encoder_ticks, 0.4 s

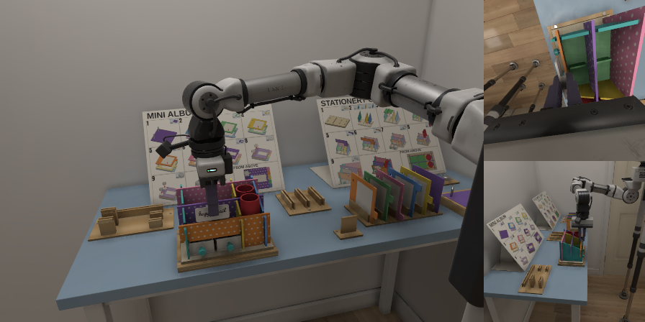R joints -7 102 -91 104 -79 86 12, 492 425 131, 0 0 -100, 99 15 0, 10. Torso joints 619. Base. Camera -84 383 443, 94 -4 -34, -6 -100 -5
1971,3208,1011,3236,1150,3027,2184,10,619,0,0,2048

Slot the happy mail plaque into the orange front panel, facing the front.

1973,3190,1001,3235,1130,3022,2180,0,618,0,0,2048
